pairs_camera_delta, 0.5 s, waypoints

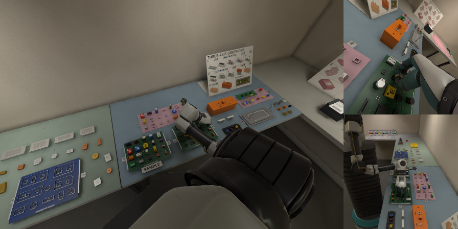R 182 63 826, 3 61 79, 93 -31 20, 10, tips 15 33 124, 24 57 125, 6 59 125, -10 43 56, -22 42 51. Base. Head -41 52. Camera 737, 0 -62 -78

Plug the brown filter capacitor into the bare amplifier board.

position x=-4 y=-5 z=+1 rotation rx=-4.8 ry=+2.9 rz=+3.1 grip=-10 thumb thumb_x=+0 thumb_y=+7 thumb_z=-2 index index_x=-1 index_y=-4 index_z=-2 middle middle_x=+0 middle_y=-4 middle_z=-2 ring ring_x=+0 ring_y=-1 ring_z=+0 little little_x=+0 little_y=+0 little_z=+0 | base forward=+0 left=+0 turn_left=+0.0
